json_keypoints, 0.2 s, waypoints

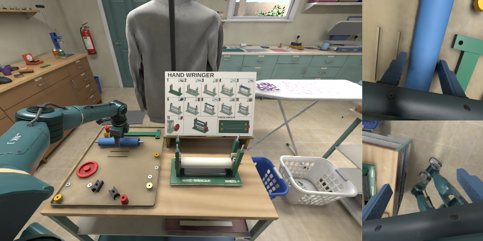R 337 -300 355, 0 0 -100, -69 -72 0, 110. L 507 537 34, -8 19 -98, 94 35 -1, 54. Base. Head 21 36. Camera 111 32 579, 75 29 -59, 36 -93 0
{"right": {"points": [336.6, -299.9, 475.2, 381.6, -253.0, 355.2, 291.5, -346.8, 355.3]}, "left": {"points": [516.2, 513.5, 151.6, 541.2, 549.6, 34.1, 472.4, 523.8, 34.5]}, "base": [0.0, 0.0, 0.000], "head": [0.373, 0.637]}

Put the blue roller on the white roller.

{"right": {"points": [336.0, -300.3, 475.0, 381.4, -253.5, 355.0, 291.3, -347.3, 354.9]}, "left": {"points": [515.9, 513.9, 145.3, 540.8, 550.0, 27.8, 472.1, 524.1, 28.2]}, "base": [0.7, -0.4, 0.000]}
